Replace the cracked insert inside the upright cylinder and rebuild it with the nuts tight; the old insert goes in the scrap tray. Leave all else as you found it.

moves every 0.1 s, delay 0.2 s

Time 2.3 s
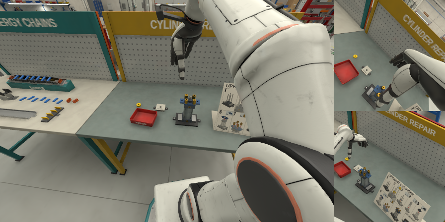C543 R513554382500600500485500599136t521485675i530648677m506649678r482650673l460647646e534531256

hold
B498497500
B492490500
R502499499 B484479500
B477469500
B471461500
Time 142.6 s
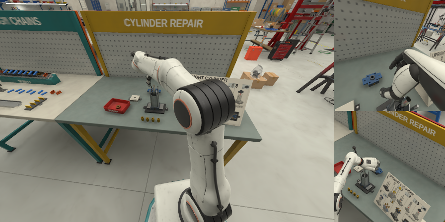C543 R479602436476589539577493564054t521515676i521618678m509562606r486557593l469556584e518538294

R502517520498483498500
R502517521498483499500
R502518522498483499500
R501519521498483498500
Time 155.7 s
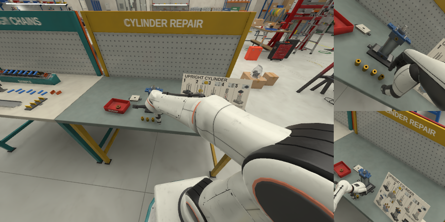C543 R490634377501600506512494599039t521525677i522608678m508562606r486557594l470555585e537531257

R493513502t500512500i500488500
R492516502t500513500i500487500
R493513501t500512500i500487500
R496507500500500500500t500511500i500487500
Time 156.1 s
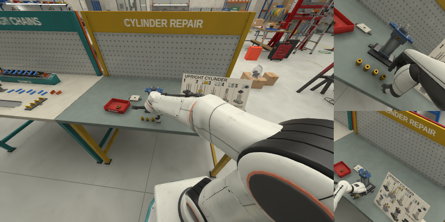C543 R488637378501600506512494599031t521531677i522603678m508562606r486557594l470555585e536531259

R499502500t500510500i500488500
Rt500503500
Rt500504500
Rt500504498i501494498m500500499
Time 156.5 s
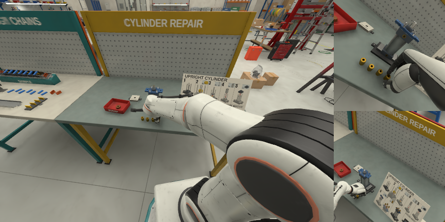C543 R486640378502600505512494599006t521546677i522585679m508562606r486557594l470555585e534531262

Rt501511497i502488496m500500496r500500496l500501497
Rt501513496i502485495m501499495l501501496
Rt501515496i502485495m500500495r500500496
R501498500t502518494i503484494m500500495r500500496l501501496
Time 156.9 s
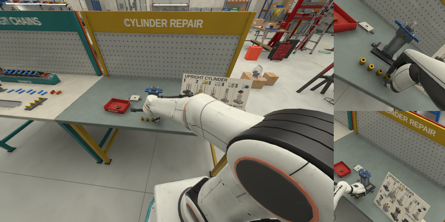C543 R486640378502600506512494599004t521547676i523582678m508562605r486558593l470556584e534531262

R501489500t502519494i503483494m500500495r500500496
R501479500m500500496r500501496l501501497
R500467502m500500496r500501496l500501497
R499460504500501500500m500500496r500501496l500501497
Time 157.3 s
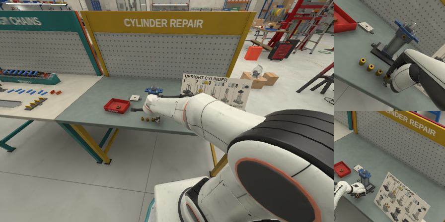C543 R486638378502600506512494599003t521548676i523581678m509562597r486557587l470557578e535531260

R498455508499503500500
R496453513499505500500m500500496r499501496l500501497
R495452518500507500500
R494454521500508500500m500501497r499502498l500501498
